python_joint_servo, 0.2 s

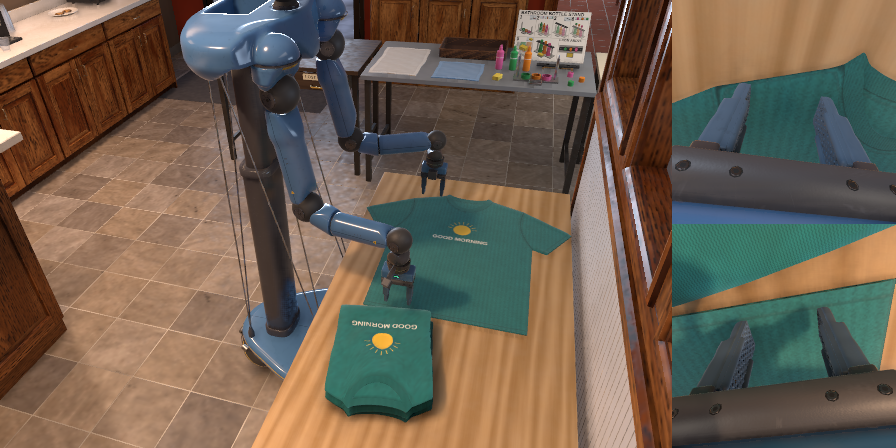R joints 15 4 90 0 -94 -105, 449 -315 841, 0 0 -100, -100 0 0, 60. L joints 16 5 89 0 -94 -106, 451 319 841, 0 0 -100, 100 0 0, 60. Torso joints 773. Base. Camera 694 -1557 2034, -27 77 -58, 95 30 -4
right.servo_j([0.264, 0.069, 1.576, 0.003, -1.643, -1.837])
right.gripper.move(0.060)
left.servo_j([0.272, 0.082, 1.559, 0.000, -1.645, -1.846])
left.gripper.move(0.060)
torso.move(0.773)
base.move(0.000, 0.000, 0.000)

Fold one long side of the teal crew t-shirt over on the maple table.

right.servo_j([0.267, 0.072, 1.522, 0.003, -1.590, -1.840])
left.servo_j([0.268, 0.089, 1.503, 0.000, -1.594, -1.842])
